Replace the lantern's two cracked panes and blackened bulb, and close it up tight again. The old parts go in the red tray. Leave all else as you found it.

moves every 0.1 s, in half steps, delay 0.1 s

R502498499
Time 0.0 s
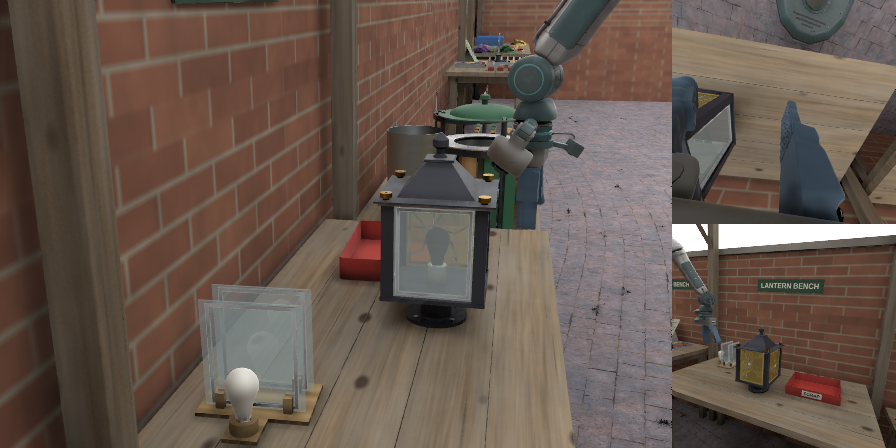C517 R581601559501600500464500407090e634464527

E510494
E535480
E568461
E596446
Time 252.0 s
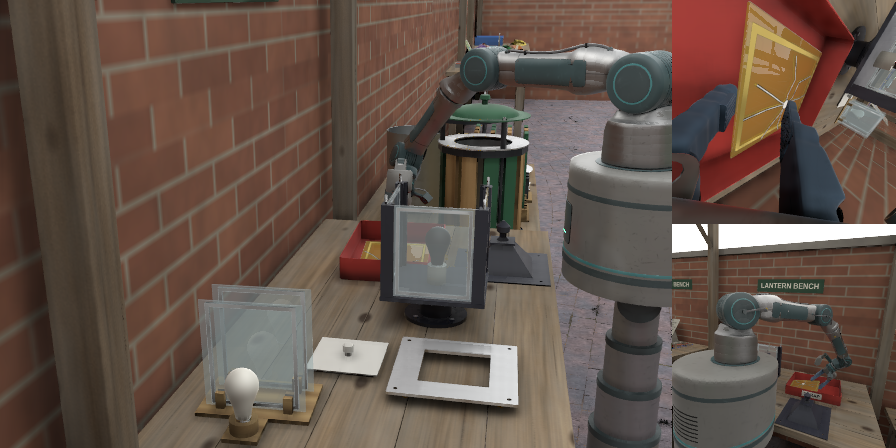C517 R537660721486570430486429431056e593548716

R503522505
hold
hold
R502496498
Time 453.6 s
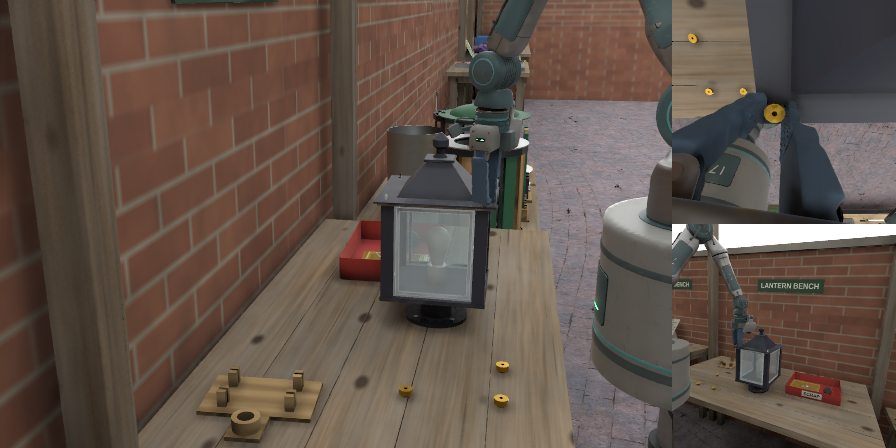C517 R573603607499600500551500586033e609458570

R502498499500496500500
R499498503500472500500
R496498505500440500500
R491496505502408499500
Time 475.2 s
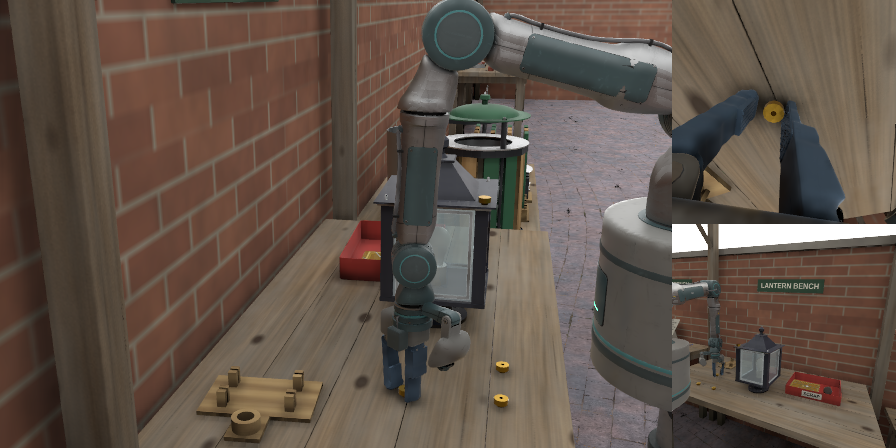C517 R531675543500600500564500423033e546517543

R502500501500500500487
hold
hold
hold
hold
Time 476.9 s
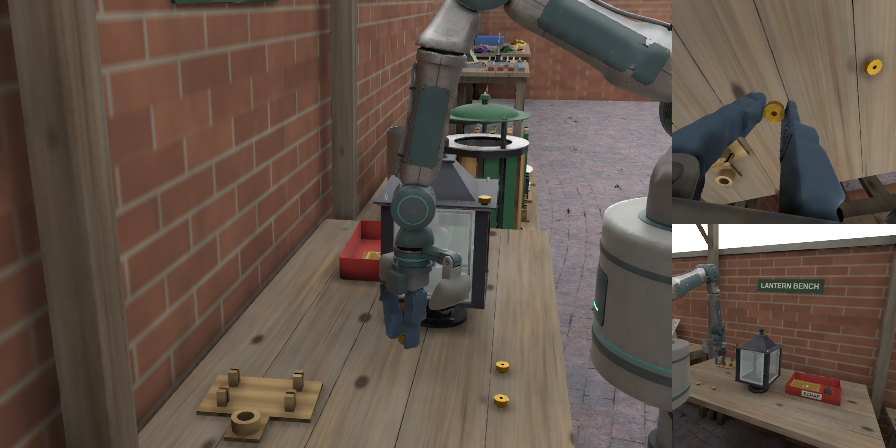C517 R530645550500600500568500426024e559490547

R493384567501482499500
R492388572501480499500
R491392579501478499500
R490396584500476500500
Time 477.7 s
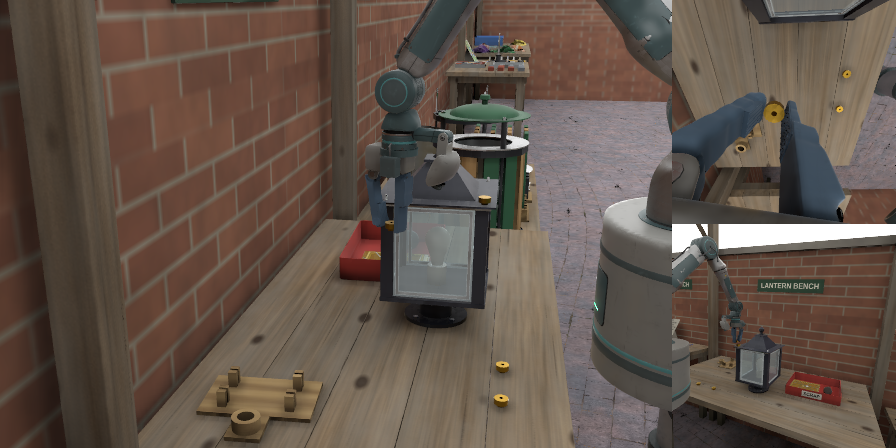C517 R526604583500600499588500453024e584467559

R494420606503466501500
R497424610502464499500
R500432614502462499500
R504438616502460499500
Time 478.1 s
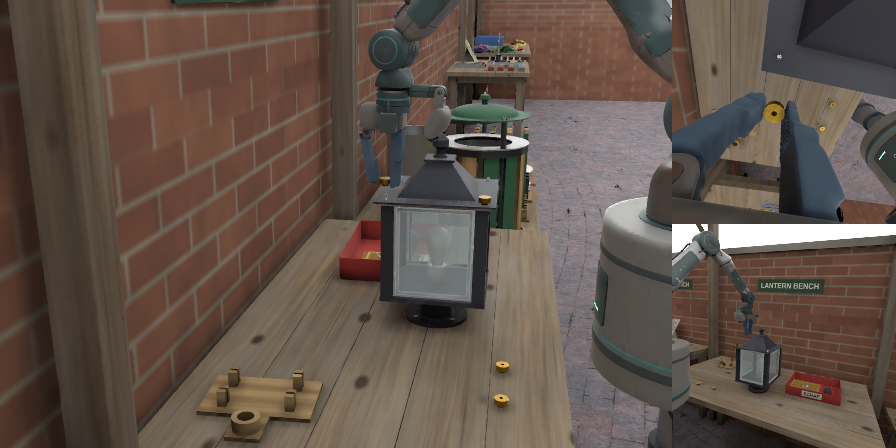C517 R525589605500600499597500476024e590466567

R507448618502458501500
R511456622502456502500
R518468625502454500500
R522478626502452500500
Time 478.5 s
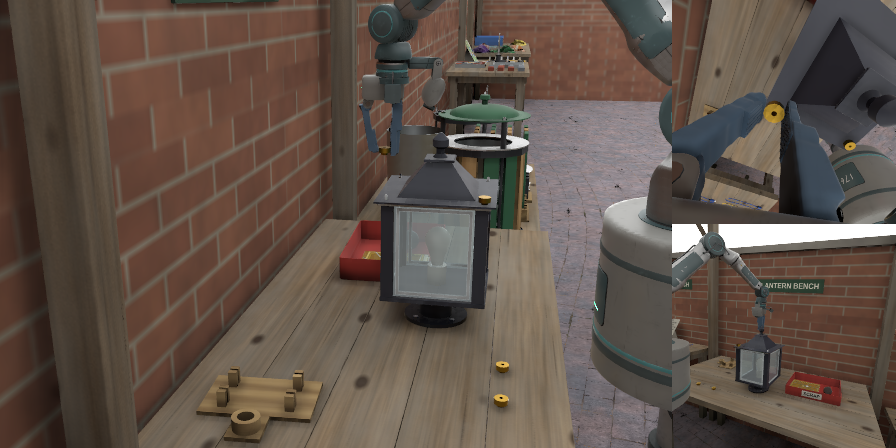C517 R526580630500600499600500507024e592470577

R530494624502452500500
R535508620502456500500
R540524610502466500500
R538536592502476501500
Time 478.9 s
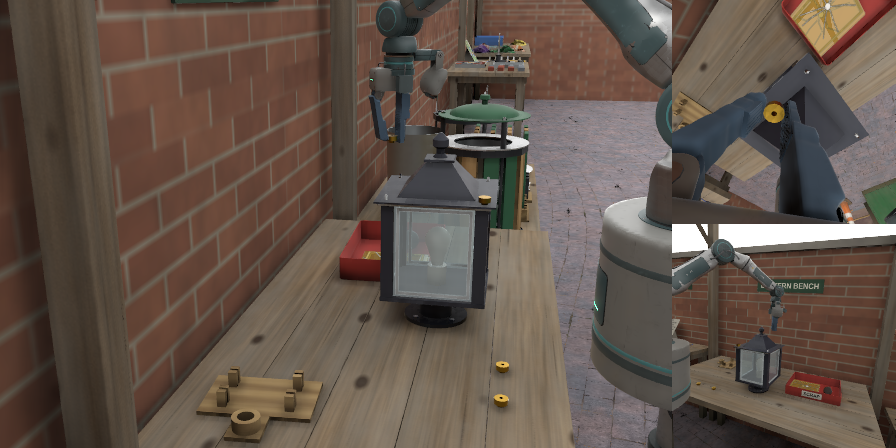C517 R532580653500600499594501534024e592477588

R530538563
R518532534504494500500
R509518510
hold
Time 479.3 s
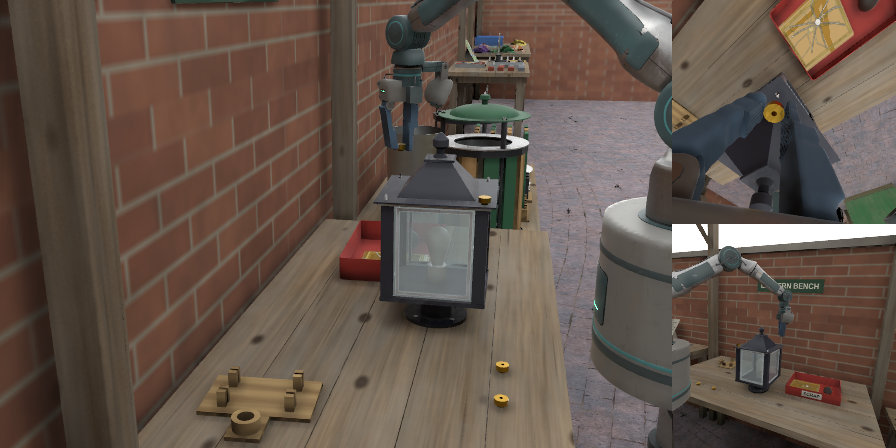C517 R537588665500600500591500542024e593485597

hold
hold
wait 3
R501496494
hold
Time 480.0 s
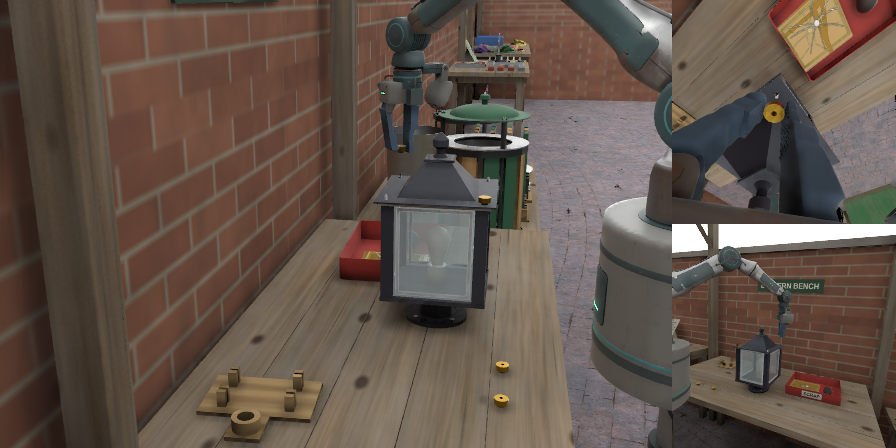C517 R537588665500600500591500542024e593485597

R501496494
hold
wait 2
R502512496
R501530498
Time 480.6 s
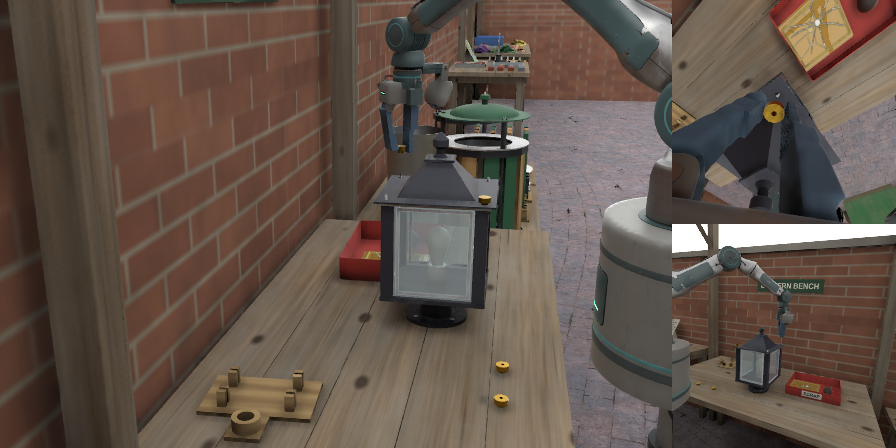C517 R537588664500600500591500542024e592485597

R501544498
R501544498
R503534497
R503522497
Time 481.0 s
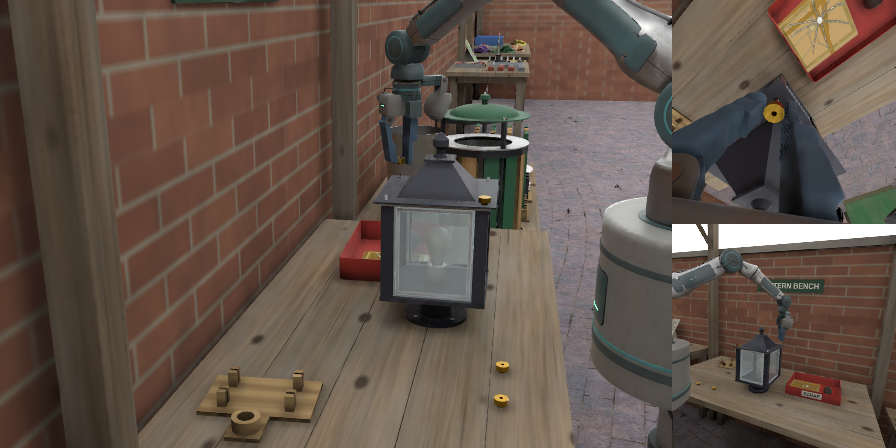C517 R536597665500600500591500542024e591489599

R502514496
R502512496
R502510496
R501508498
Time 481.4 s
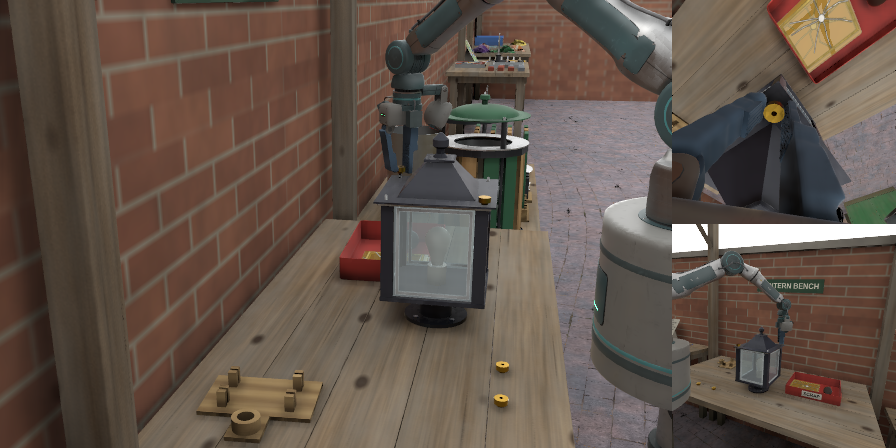C517 R537601665500600500591500542024e590490600

hold
hold
R501498494499530502500
R502498490499562502500
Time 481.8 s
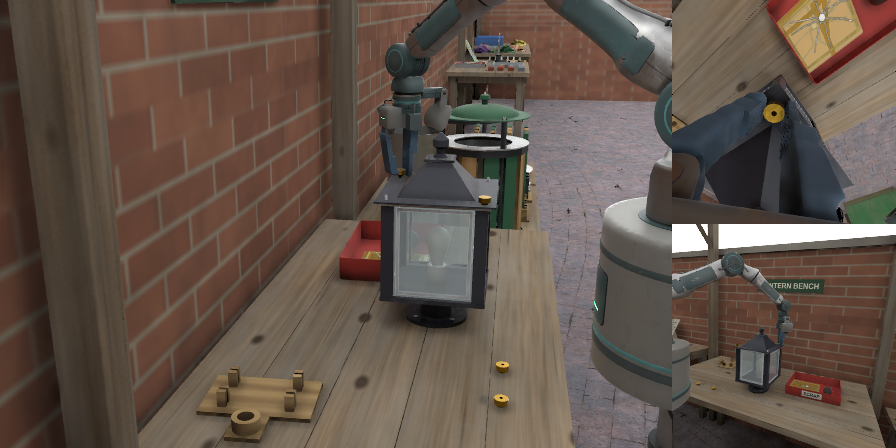C517 R537602665500600500591500542024e590490600

R501498485499594502500
R500498484498612502500
R497498484498622502500
R494498485498624502500
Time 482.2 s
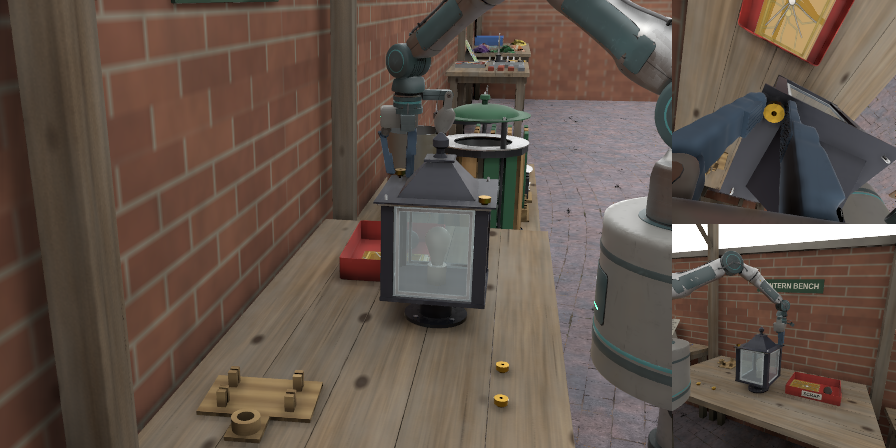C517 R537602663500600500597500474024e590489599

R492498486498624501500
R491498489498624501500
R488498492499624501500
R488498493499624502500
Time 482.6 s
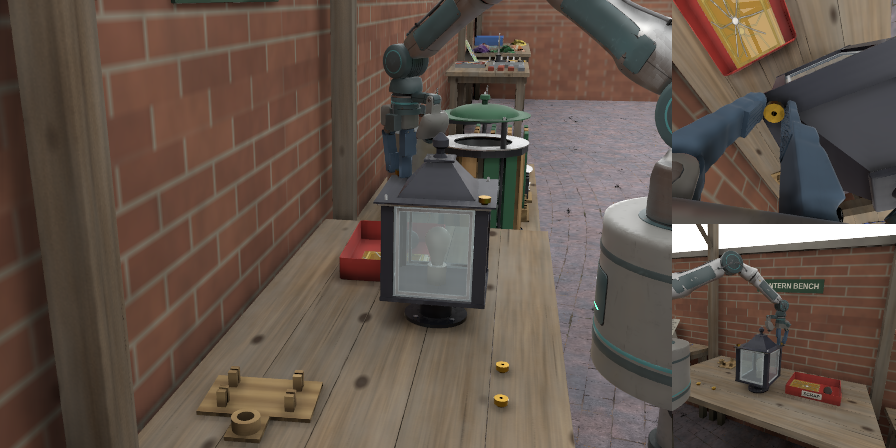C517 R535602661501600500543500410024e589489598

R489498496499624502500
R488498499500624504500
R490498501500624502500
R491498503499624503500
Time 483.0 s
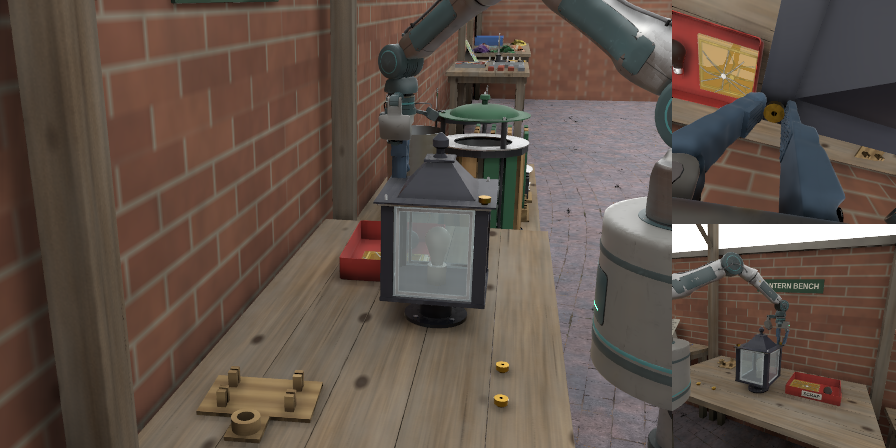C517 R533602661501600500458500409024e588490598

R491498505499624503500
R496498507500626503500
R497498508500626500500
R501498509499624502500
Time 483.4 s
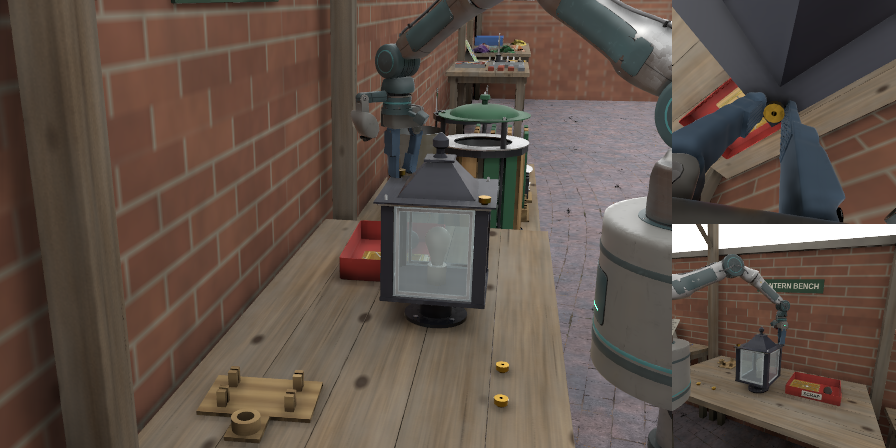C517 R531602663500600500404500474024e587493600

R503498509500624502500
R506498508500624500500
R508498506500626500500
R511498503500626500500
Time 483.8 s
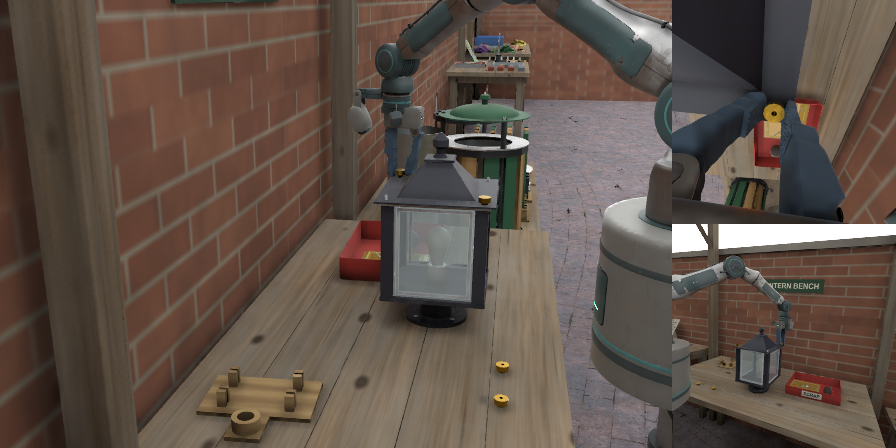C517 R531602665500600499418500557024e587494601

R513498502500624500500
R513498499500624500500
R514498498500624500500
R513498495498622500500
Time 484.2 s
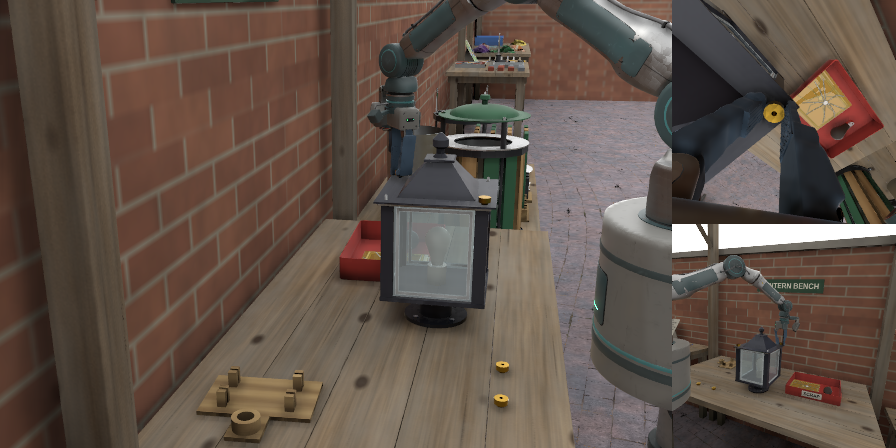C517 R534602666500600500491500600024e589493601

R512498492498606500500
R508498492498582500510
R506498493500548500508
hold
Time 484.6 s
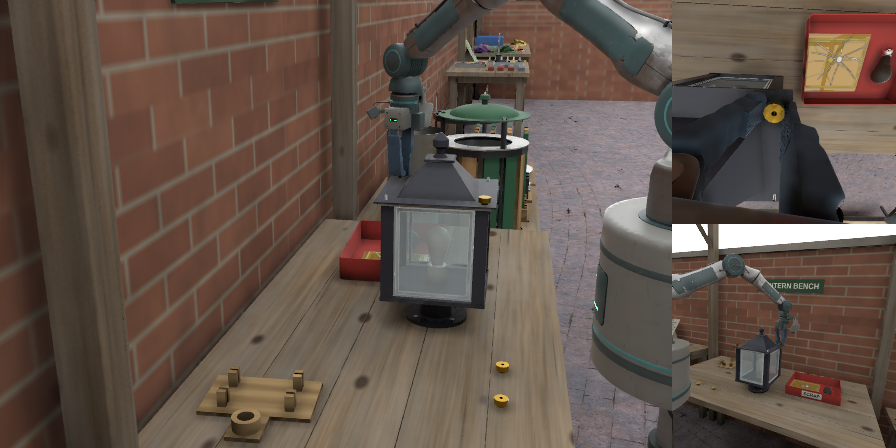C517 R535602666500600500551500586024e589492601

hold
hold
hold
R499498496500494500500
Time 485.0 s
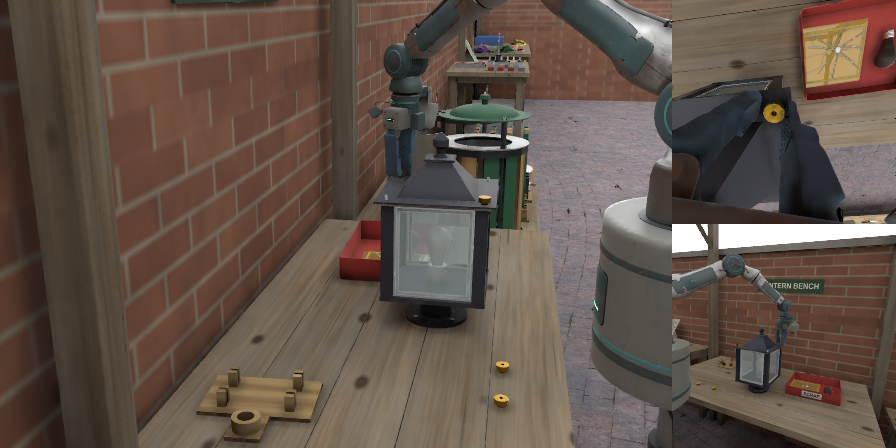C517 R536602666500600500558500581032e590492601

R499498498500470500500
R497498502500440500500
R490498504500408500500
R488498503500388500500
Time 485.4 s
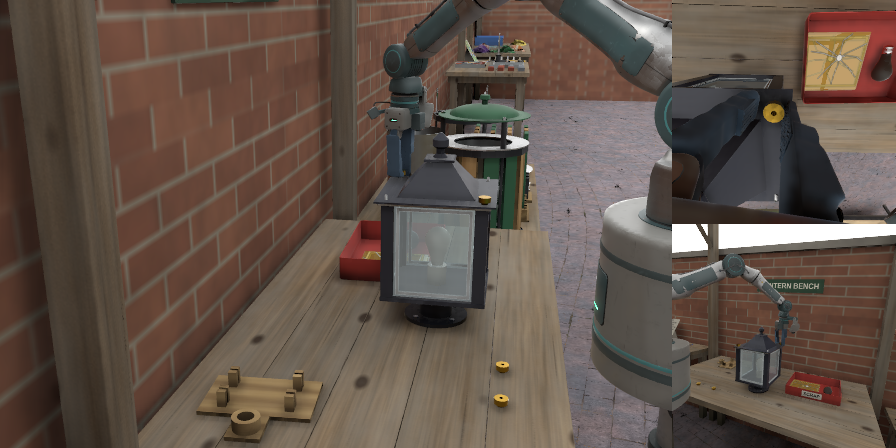C517 R535603666500600500534500594032e589493601

R487496497500378500500
R488496495502376500500
R488496490502374500500
R490498487502374501500
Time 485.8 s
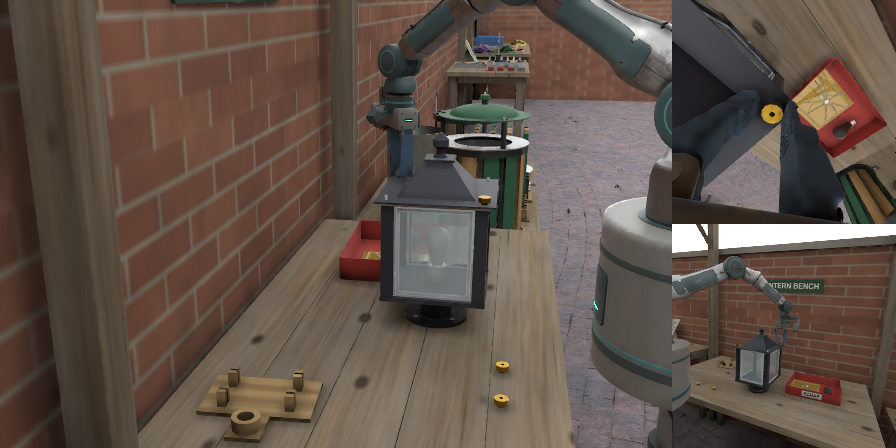C517 R532602666500600500452500588032e587494601

R493498485500376500500
R494496484500376500500
R496496481502376499500
R500496481502376499500
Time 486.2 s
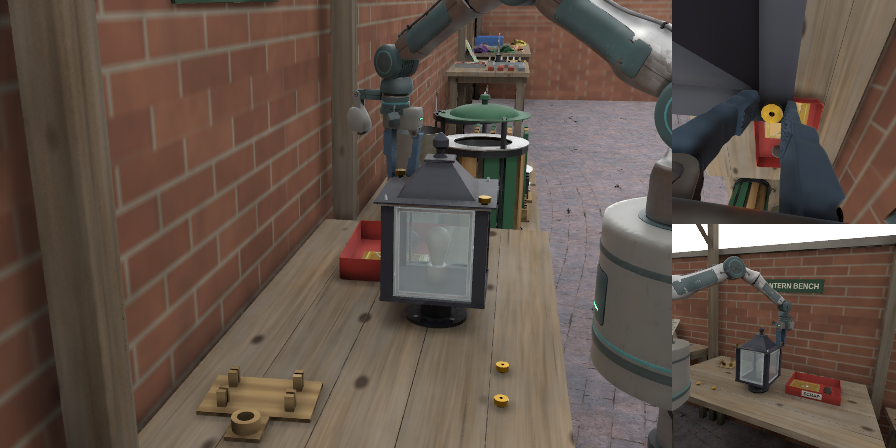C517 R530603664500600500402500519032e586494600

R504496482500376500500
R508496483500376500500
R512496485500376500500
R513496487500376500500
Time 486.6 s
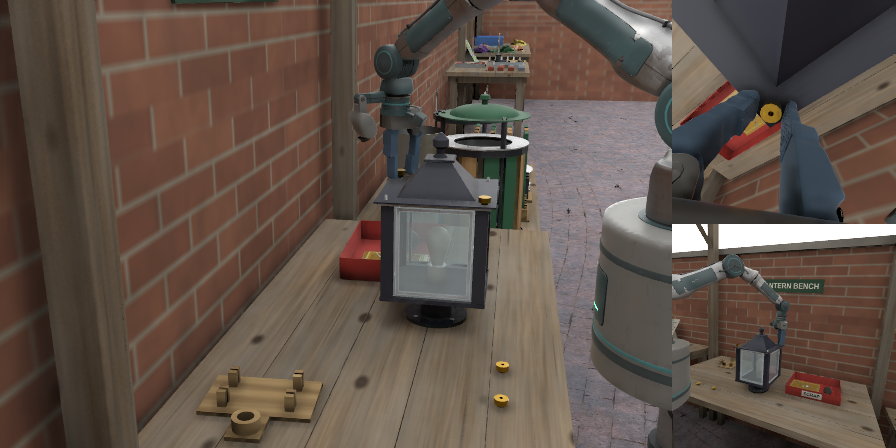C517 R531602661500600500416500446032e587492599

R516498490500376500500
R516498492502374499500
R518496496502374499500
R516496498502376500500
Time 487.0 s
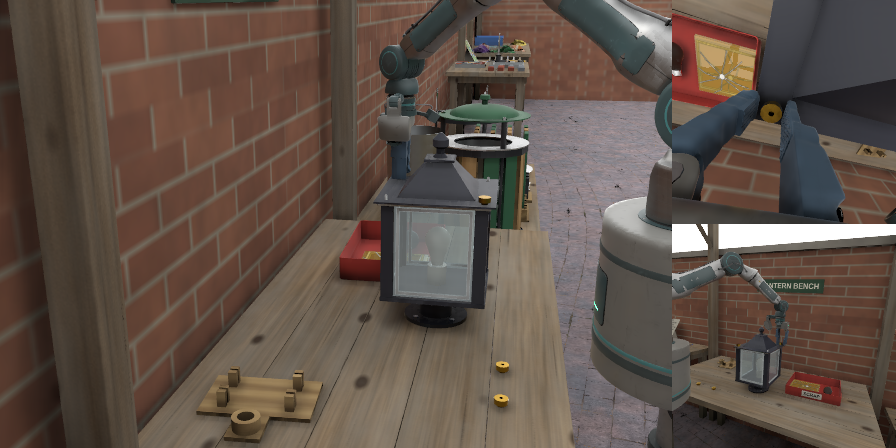C517 R534603660500600500498500400032e589489598

R516498503500376500500
R515498507501376498500
R513498510501376498500
R510496509503376500500
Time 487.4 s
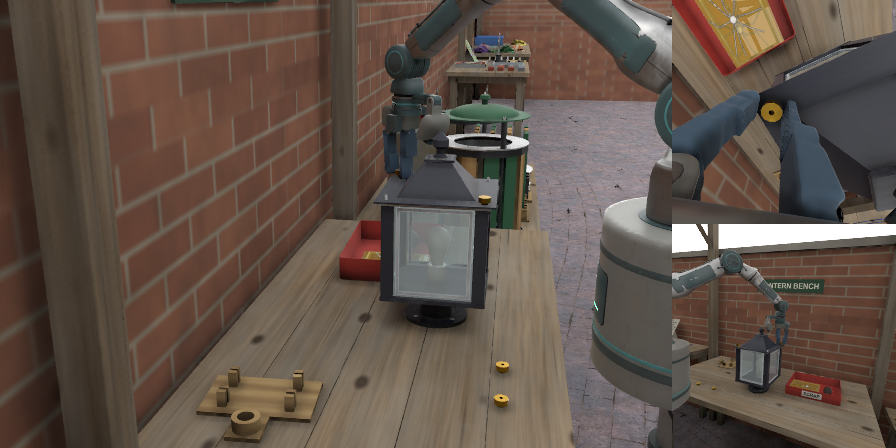C517 R537603661500600500575500434032e590489599

R506496513501376502500
R503496512502378499500
R500498510502394500500
R496498504502416500488
